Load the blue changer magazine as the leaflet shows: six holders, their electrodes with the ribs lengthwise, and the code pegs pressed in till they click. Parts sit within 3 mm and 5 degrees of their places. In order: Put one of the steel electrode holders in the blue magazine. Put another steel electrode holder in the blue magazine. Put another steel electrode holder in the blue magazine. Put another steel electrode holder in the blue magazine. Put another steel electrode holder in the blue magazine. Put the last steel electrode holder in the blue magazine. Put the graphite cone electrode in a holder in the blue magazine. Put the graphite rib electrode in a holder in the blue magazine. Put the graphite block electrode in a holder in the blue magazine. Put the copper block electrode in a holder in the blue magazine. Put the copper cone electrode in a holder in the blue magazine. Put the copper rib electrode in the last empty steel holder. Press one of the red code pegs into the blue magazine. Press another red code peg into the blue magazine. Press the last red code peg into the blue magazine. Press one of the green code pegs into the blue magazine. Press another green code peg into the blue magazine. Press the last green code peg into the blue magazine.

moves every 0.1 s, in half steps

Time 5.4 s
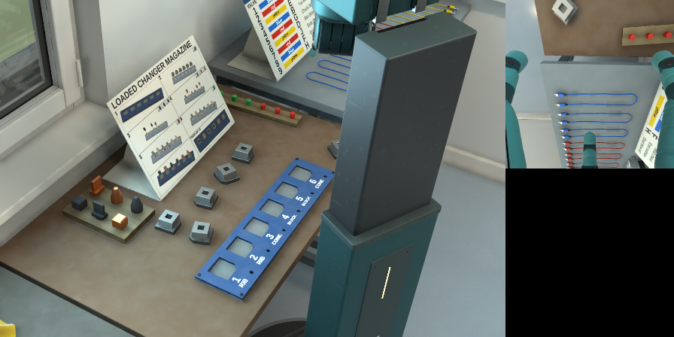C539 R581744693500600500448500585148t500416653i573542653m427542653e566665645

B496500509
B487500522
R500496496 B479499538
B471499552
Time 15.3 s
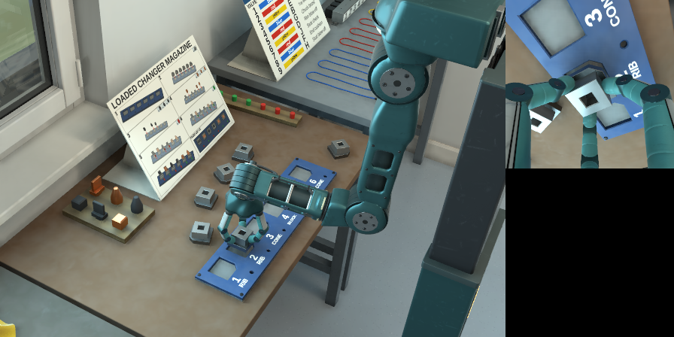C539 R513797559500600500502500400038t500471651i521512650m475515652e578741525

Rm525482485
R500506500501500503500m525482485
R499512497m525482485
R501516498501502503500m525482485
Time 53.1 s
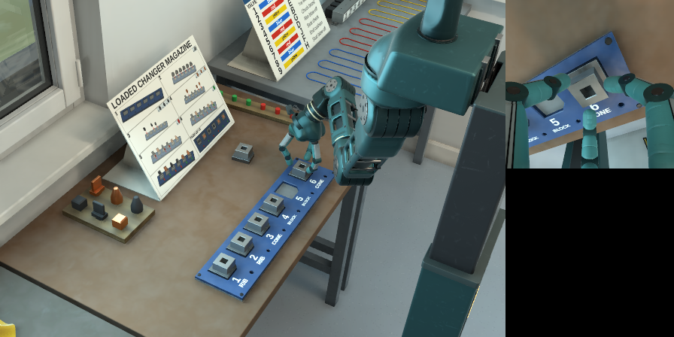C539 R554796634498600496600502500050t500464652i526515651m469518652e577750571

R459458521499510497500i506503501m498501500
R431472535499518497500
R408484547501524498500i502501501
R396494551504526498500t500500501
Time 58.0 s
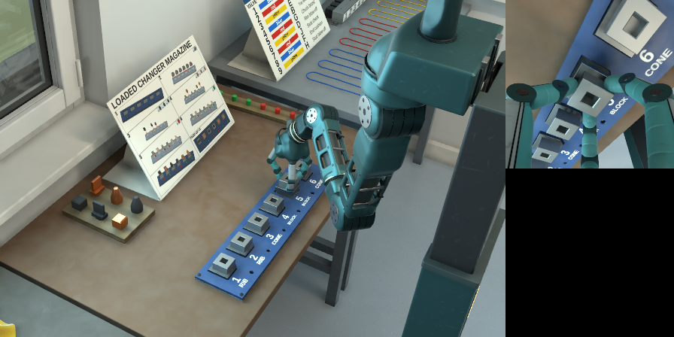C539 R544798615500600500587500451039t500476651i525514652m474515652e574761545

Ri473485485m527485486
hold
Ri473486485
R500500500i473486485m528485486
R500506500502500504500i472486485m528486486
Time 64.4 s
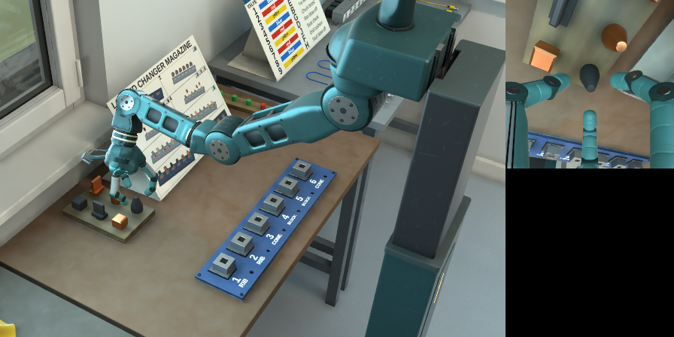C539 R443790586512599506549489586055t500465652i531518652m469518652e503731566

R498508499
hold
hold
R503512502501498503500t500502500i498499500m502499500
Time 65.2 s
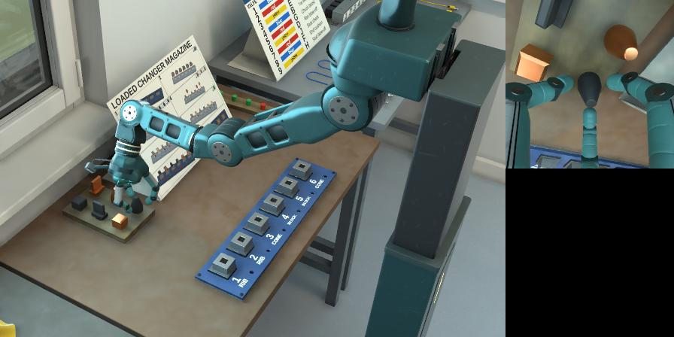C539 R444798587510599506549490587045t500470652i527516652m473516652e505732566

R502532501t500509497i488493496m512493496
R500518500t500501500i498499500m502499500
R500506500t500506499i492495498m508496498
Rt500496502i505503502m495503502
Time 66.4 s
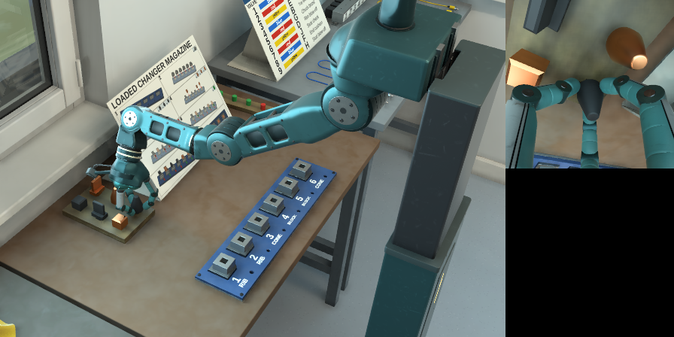C539 R445801587510599506549490587027t500479652i519511652m480511652e504731567

Rt500518491i478487487m522487487
R500498500
R500496500
R500480500
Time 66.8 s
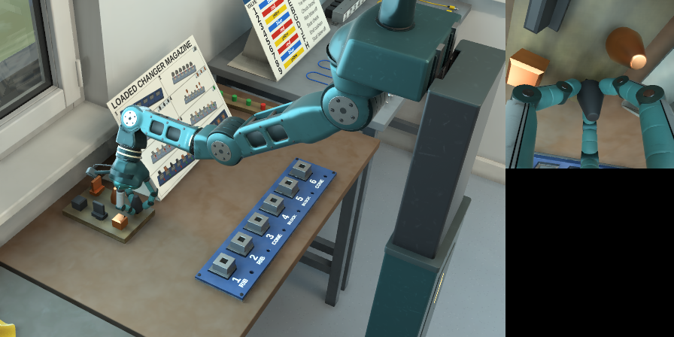C539 R445801587510599506549490587026t500479651i518511651m481511651e504732567

R500460500
R504450500500504500500
R513456498500510500500
R537468497498526499500
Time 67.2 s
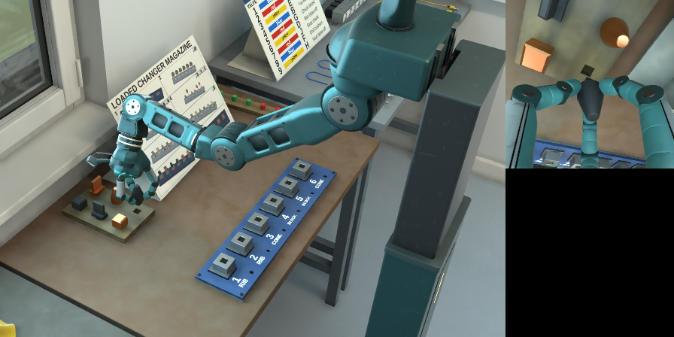C539 R446791587510599506553490584026t500479651i518511651m481511651e506734566

R568480493497544501500
R598486490498558503500
R616490487497564505500
R629492485498568503500
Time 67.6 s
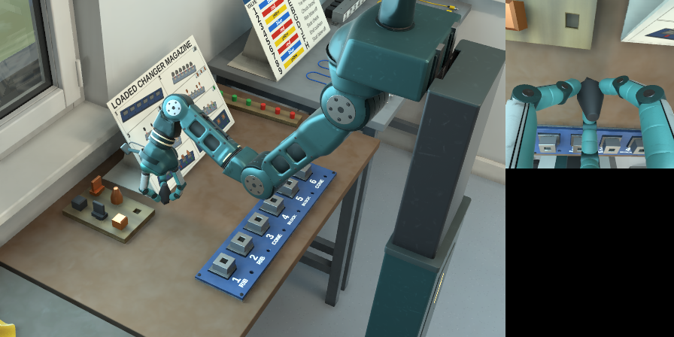C539 R467788585508600500582494556026t500479651i518511651m481511651e524750560

R633492486501570503500
R633494486500572500500
R632494485498572499500
R632494485497570498500
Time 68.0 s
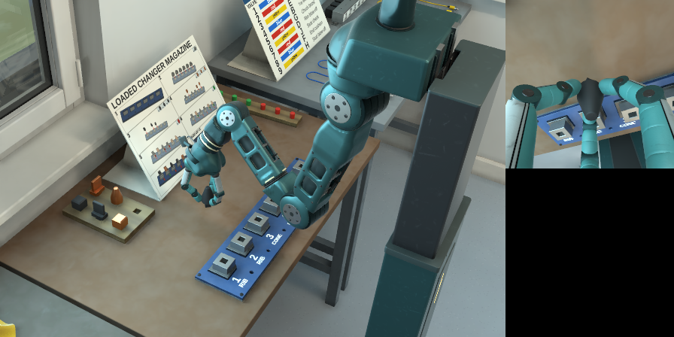C539 R490787582506600497599495515026t500480651i518511651m481511651e547761548

R633496486497570498500
R626498486496570495500
R614500486497568493500
R585510489500554493500
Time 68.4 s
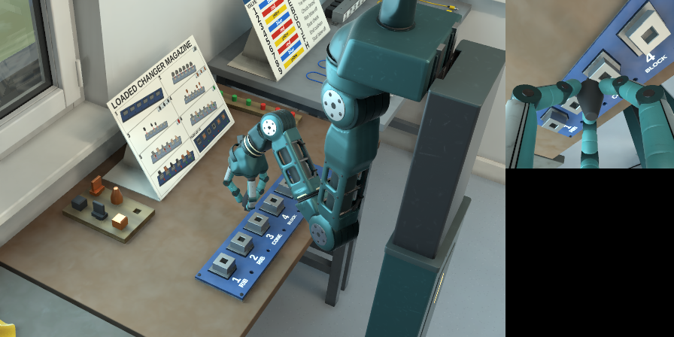C539 R518786579504600491592493462026t500480651i518511651m481511651e563764533

R553524495501536494500
R524526499500518496500
hold
hold
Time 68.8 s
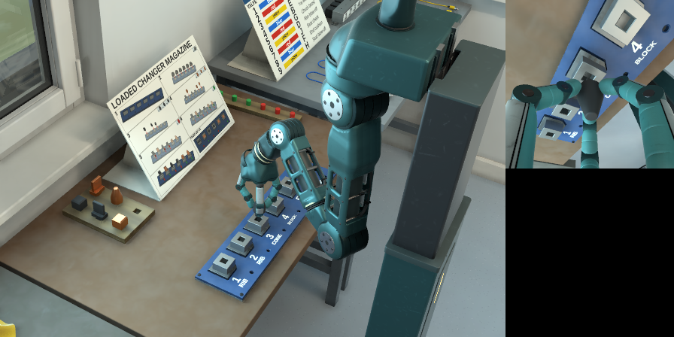C539 R523790578505599491587491452026t500480651i518511651m481511651e567763526

hold
R500500500503500499500
R500508500506500501500
R499516497510502504500
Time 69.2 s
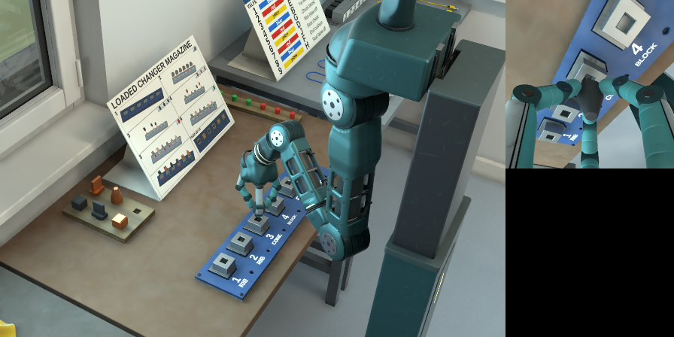C539 R523791578504600494587493452026t500480651i518511651m481511651e568763525

R499520497507502504500
R501518498
R500512500
hold
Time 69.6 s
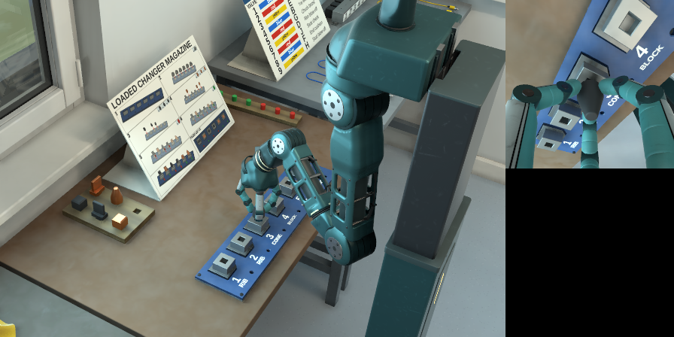C539 R523794578503600495587495451026t500480651i518511651m481511651e571762522

hold
hold
R500512500
R502522501
R502518501
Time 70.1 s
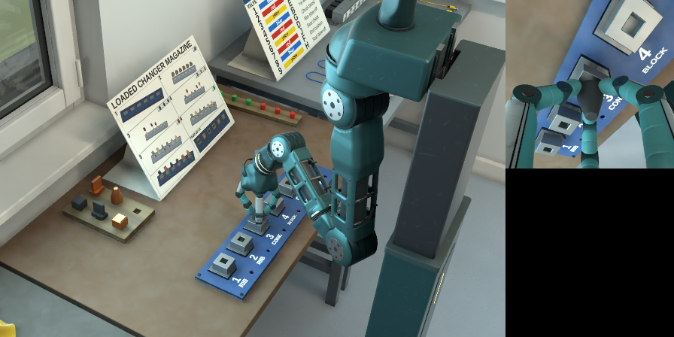C539 R523797578503600495587495451026t500480651i518511651m481511651e571762521

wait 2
R500502500t500512495i484491491m517490491
Rt500504499i494497498m506496498
Rt500499500i501500500m499500500
R500498500t500499500
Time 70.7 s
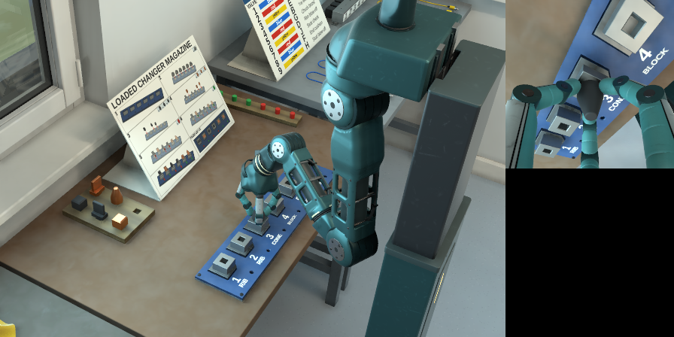C539 R523797578503600496587496451028t500479652i519511652m480512652e571762521

R500484500t500498500i501501500m499501500
R500468500t500498500i502501500m499501500
R500454500m498501500
R500446500500498500500t500498500i502501500
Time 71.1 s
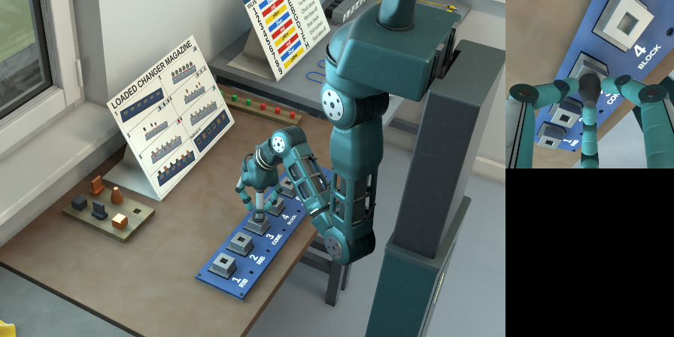C539 R523791578502600496587496451032t500476652i521512652m478513652e570762523

R497438505496490500500t500497500i502501500
R498438511491482499500t500497500i502501500m499501500
R505454519497476501500i502501501
R512474526505472503500t500498501m499501501
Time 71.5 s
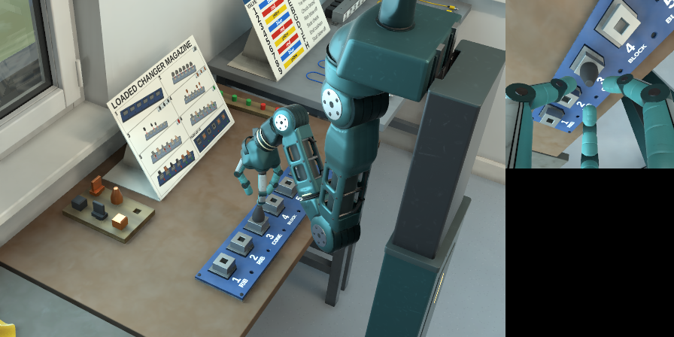C539 R523780580503600494592495461037t500473652i523513652m477514652e563763532

R515486528507468504500
R515488526505470503500
R511494516504482500500
hold
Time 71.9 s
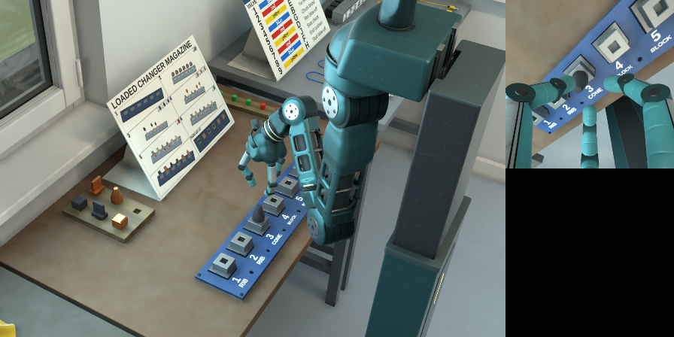C539 R526777585501600499598499479040t500471653i524514653m476514653e561763537

hold
hold
hold
hold
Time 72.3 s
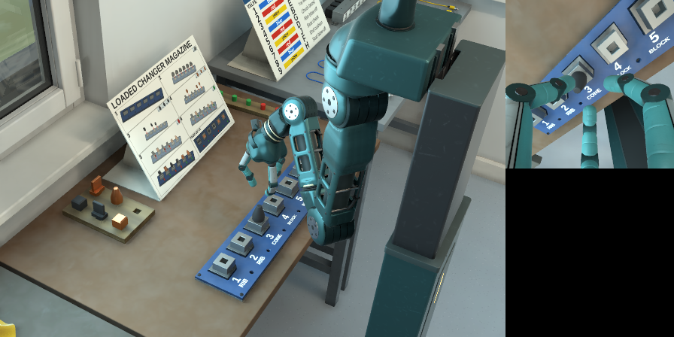C539 R526777585501600499598498479040t500471653i524514653m476514653e561763537

R500494500
R500482500e499482502
R500468500e500466500
R499462502e502458497
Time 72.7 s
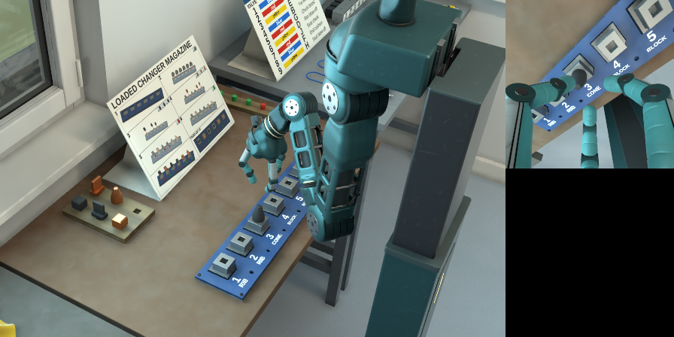C539 R526774585502600499598498479040t500471653i524514653m476514653e561760537

R500470500e501466498
hold
hold
hold
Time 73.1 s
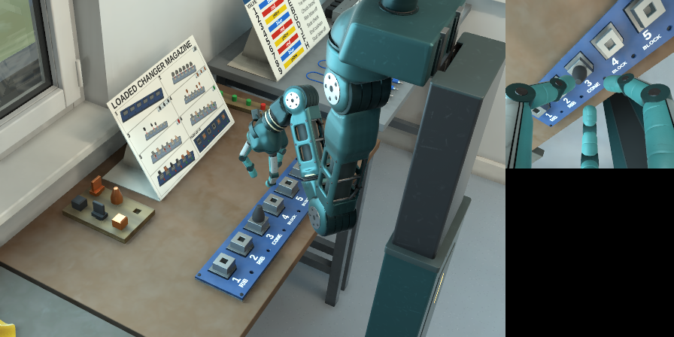C539 R526770585502600499598498479040t500471653i524514653m476514653e561756536

hold
hold
B503500500
B512500500
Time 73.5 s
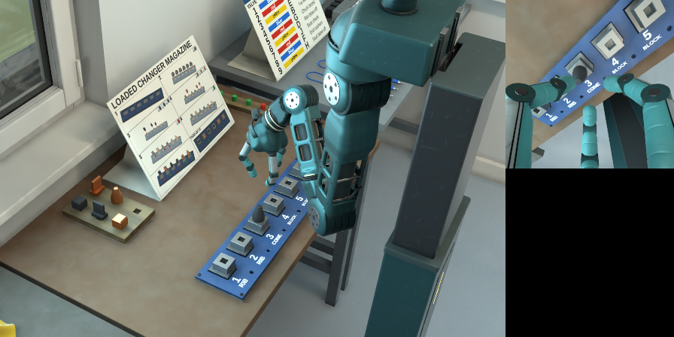C539 R526770585501600499598498479040t500471653i524514653m476514653e561756537

B520500500
B518500499
hold
hold
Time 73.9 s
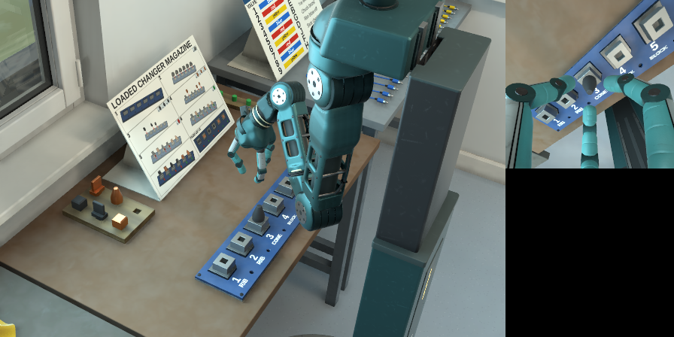C539 R519770589502600499598498479040t500471653i524514653m476514653e556756540

hold
hold
hold
R493502503
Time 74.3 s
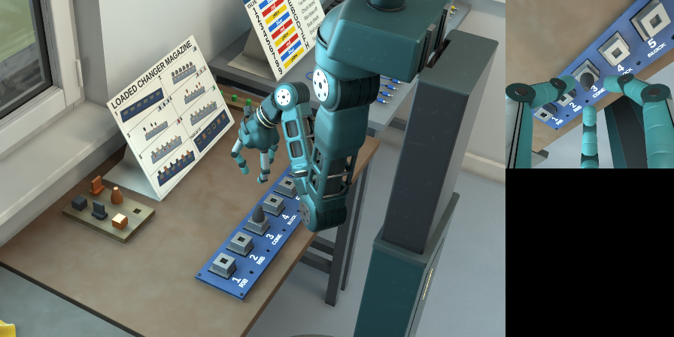C539 R521770588501600499598498479040t500471653i524514653m476514653e556756540

hold
hold
hold
R479504496502484501500
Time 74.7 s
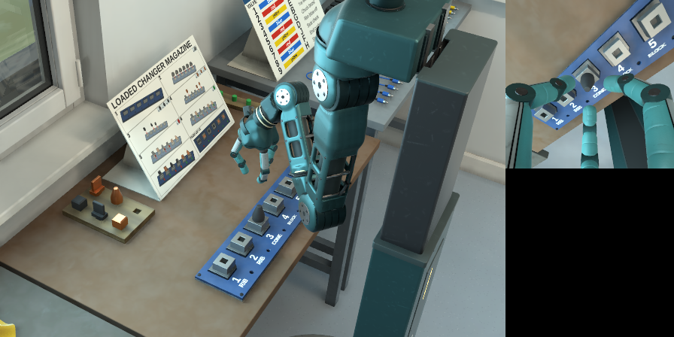C539 R521770588501600499598498479040t500472653i524514653m476514653e556756540

R448510496503466499500
R413516493504446500500
R390518491506432501500
R378520488506420501500
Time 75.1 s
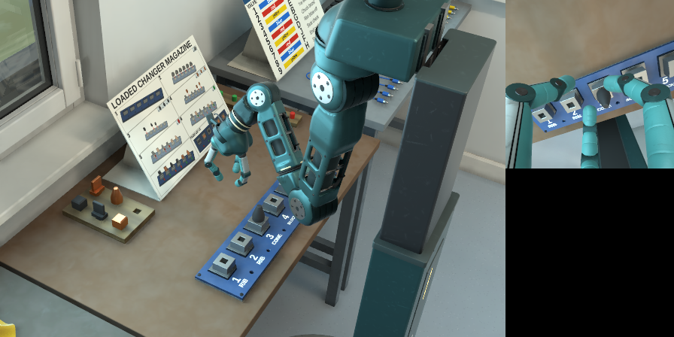C539 R502773586501600503598498520040t500472653i524514653m476514653e551756545

R374520488508416502500
R372520487510416504500
R370520486512416503500
R370520486512418503500
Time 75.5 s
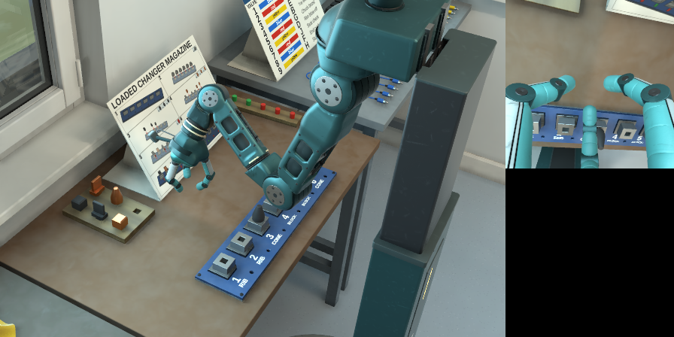C539 R476778584497599511569494572040t500472653i524514653m476514653e537752554

R371520484510420504500
R371520484510420506500
R374520483512418507500
R375516486516414508500
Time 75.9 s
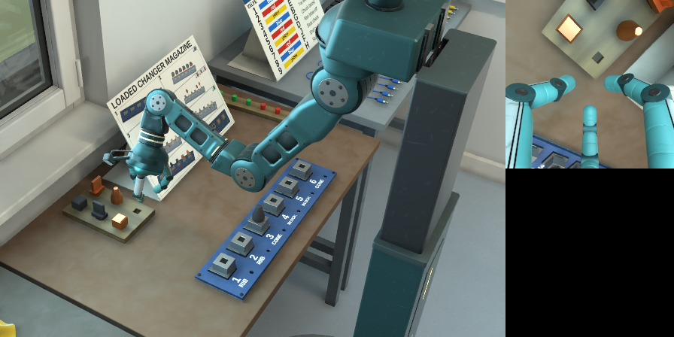C539 R449782580487598514519488597040t500472653i524514653m476514653e518744559

R378512488523412509500
R392510488524414510500
R413510484523422509500
R443516486517442506500
